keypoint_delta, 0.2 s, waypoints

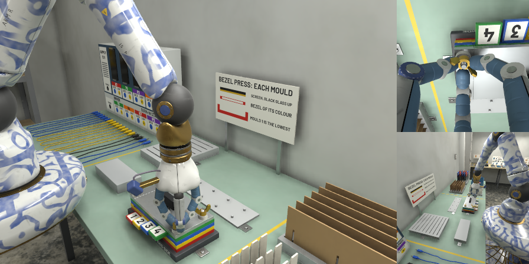R -47 394 519, 0 100 1, -10 -1 99, 9, tips 0 -14 145, 14 9 146, -5 3 141. Base. Camera 473, -1 35 94, 100 2 0

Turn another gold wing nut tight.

R503499495484500510514501484t500506497i488492493m502499499 B500500500
